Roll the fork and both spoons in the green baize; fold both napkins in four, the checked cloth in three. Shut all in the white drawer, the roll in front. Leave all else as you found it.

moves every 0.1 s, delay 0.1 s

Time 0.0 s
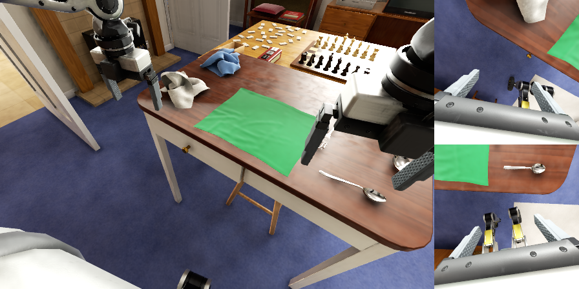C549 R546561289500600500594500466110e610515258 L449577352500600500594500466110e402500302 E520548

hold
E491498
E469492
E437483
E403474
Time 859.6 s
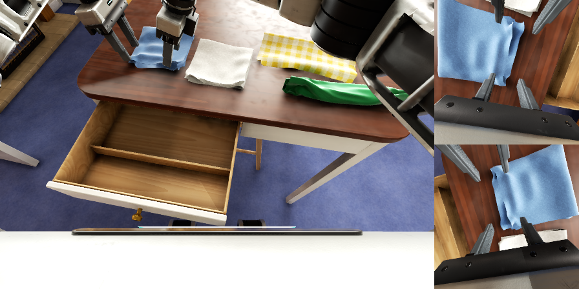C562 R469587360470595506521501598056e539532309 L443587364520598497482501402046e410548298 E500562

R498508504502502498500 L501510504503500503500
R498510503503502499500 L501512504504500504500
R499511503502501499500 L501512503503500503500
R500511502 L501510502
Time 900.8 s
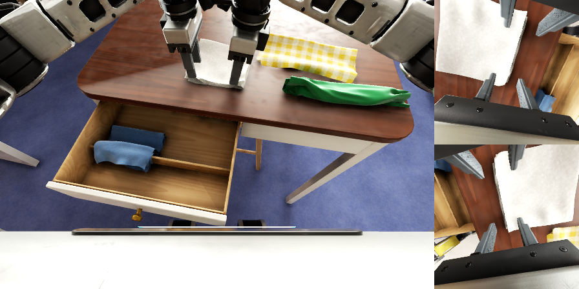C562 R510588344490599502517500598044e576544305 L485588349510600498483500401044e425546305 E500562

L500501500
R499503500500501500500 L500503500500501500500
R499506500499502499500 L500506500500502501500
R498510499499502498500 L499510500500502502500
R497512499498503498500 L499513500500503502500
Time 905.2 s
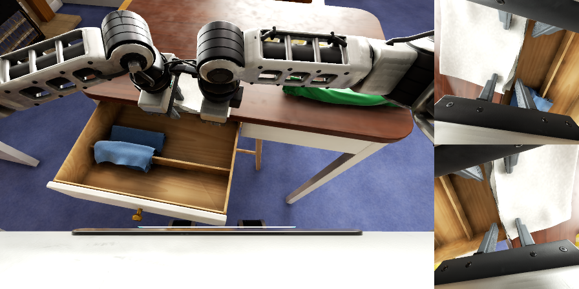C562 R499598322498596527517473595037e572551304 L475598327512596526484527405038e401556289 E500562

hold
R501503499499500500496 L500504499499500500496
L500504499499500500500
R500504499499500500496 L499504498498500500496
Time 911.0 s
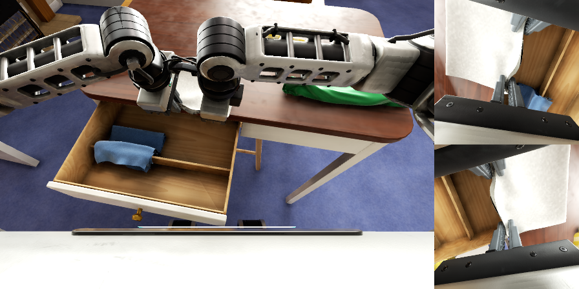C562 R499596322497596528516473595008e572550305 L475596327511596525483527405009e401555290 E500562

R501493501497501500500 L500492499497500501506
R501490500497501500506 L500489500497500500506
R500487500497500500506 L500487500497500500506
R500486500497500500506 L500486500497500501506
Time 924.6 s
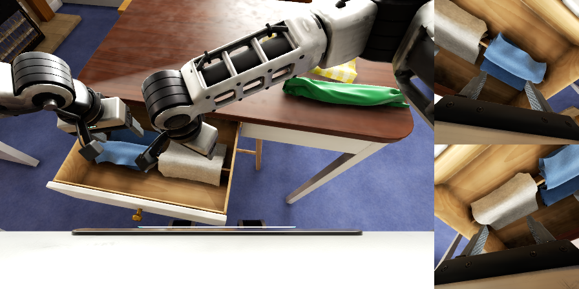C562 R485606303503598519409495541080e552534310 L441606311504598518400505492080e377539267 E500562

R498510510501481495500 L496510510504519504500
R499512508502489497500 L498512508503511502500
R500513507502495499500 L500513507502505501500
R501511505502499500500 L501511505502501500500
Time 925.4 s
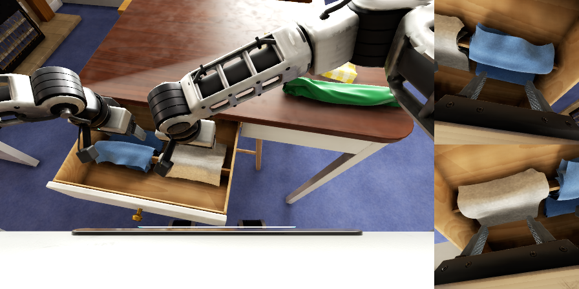C562 R485613309504597524401500517080e549535310 L440613317504597524401500517080e378541267 E500562

hold
R500502501499500500500 L500502501
R501505502 L500505502499500500500
R501509504497501500500 L501509504497501500500
R501512505496501501500 L501512505496501501500
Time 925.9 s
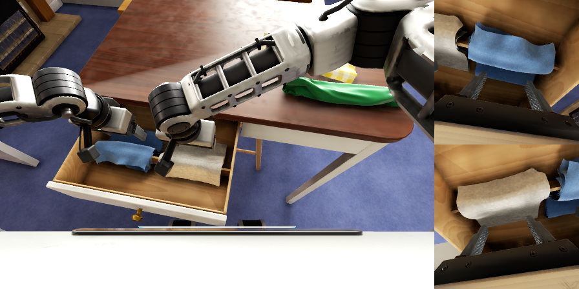C562 R485614309504597523401500517080e549537310 L440614317504597523401500517080e379542269 E500562

R501513505497500501500 L501513505496500501500
R501513504497499501500 L501513504
R500513503e498505499 L500513502499500500500
R500513501499500500500 L500513501499500500500
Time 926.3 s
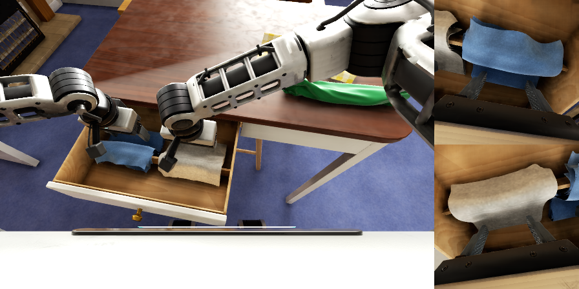C562 R485620311503598517401500517080e550540309 L440620319503598518402500517080e381545271 E500562

R500512500 L500512501
R500511500 L500511500
R500509500 L500509500
R500507500 L500506500e502500503
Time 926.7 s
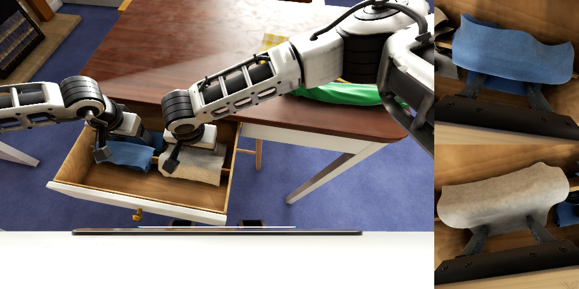C562 R485625312503598517401500517080e549542309 L440625319503598517402500517080e382547272 E500562

R500504500 L500504500
R500503500 L500503500
hold
hold
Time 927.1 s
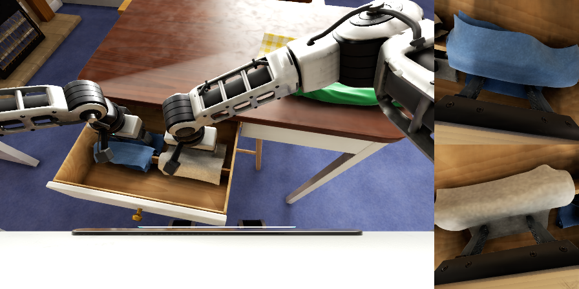C562 R485626312503598517401500517080e549543309 L440626320503598518402500517080e382547273 E500562

hold
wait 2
Le501507497
L500502500e501514493
Le501517490
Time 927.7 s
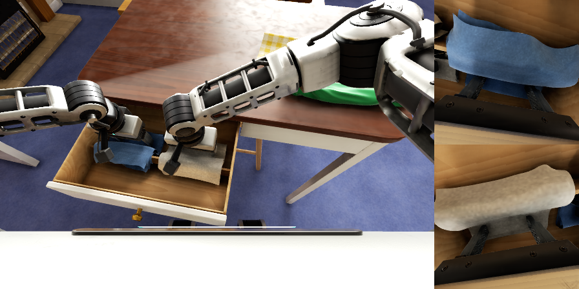C562 R485626312503598517401500517080e549543309 L440626319503598517402500517080e382549271 E500562

Le502517490
Le503517491
Le503517490
Le504518490
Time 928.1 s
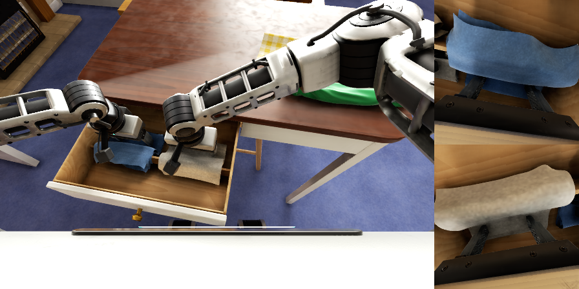C562 R485626312503598517401500517080e549543309 L440626320503598517402500517080e383556267 E500562

Le504516491
L500502502501500500500
L501502505504500500500
L501501509507500499500
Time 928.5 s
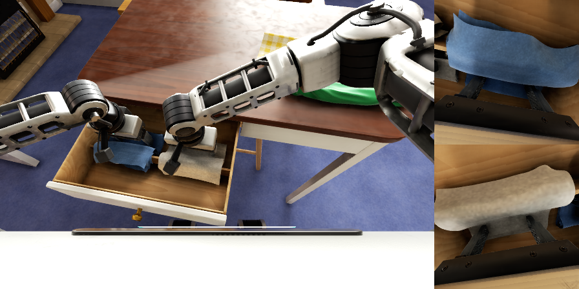C562 R485626312503598517401500517080e549543309 L440626320503598518402500517080e384560265 E500562

L501501511509500498500
L502501513510500498500
L502501513510500498500
L502501514511500498500
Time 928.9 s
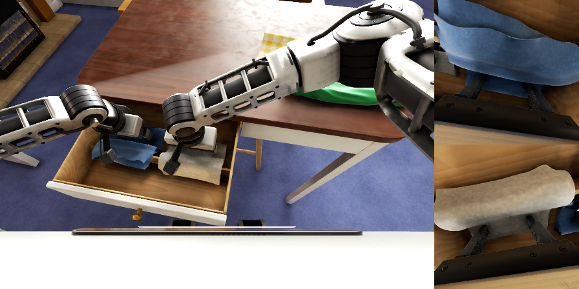C562 R485626312503598517401500517080e549543309 L441626324505595530402500517080e383560263 E500562

L502501513511500498500
L502501512511500498500
L502501513511500498500e502508492
L502501513511500498500
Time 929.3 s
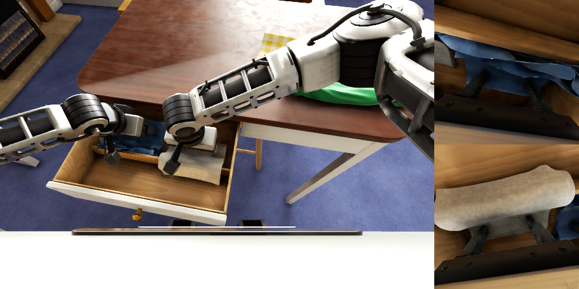C562 R485626312503598517401500517080e549543309 L442626330508588546402500518080e383562260 E500562

L502501513511500498500
L502501513510500498500
L503501512509500498500e504510494
L505500509507500499500e510523485
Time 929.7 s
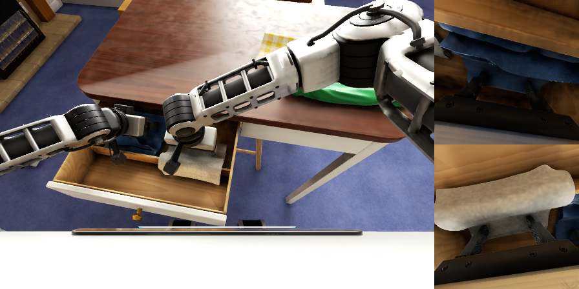C562 R485626312503598517401500517080e549543309 L443625335510581558402500518080e384564258 E500562

L501501506505499499500e515530476
L497502502e511520481
hold
hold
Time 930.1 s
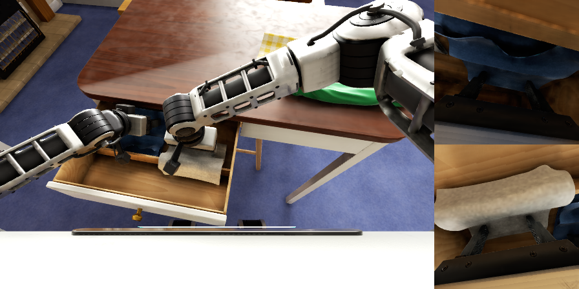C562 R485626312503598517401500517080e549543309 L444625337512576564401501517080e388573251 E500562

hold
R501502502501500500500
R501502505503500499500
R502502509506500498500
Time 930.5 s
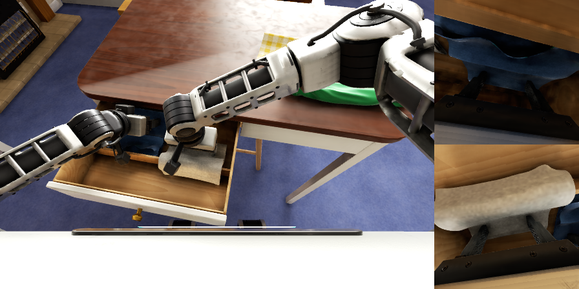C562 R485626312503598519401500517080e549543309 L444625337511576564401500517080e388573251 E500562

R503501512509500498500
R503501514511501498500
R503501514511500498500
R503501514511500498500
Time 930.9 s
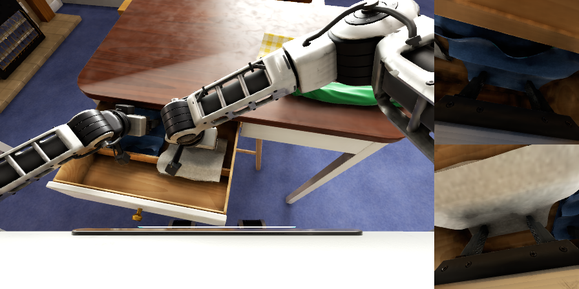C562 R486626317505595531402500517080e547542309 L444625337511576564401500517080e388573251 E500562

R503501514511500498500
R503501513511500498500
R503501513511500498500
R503501513511500498500
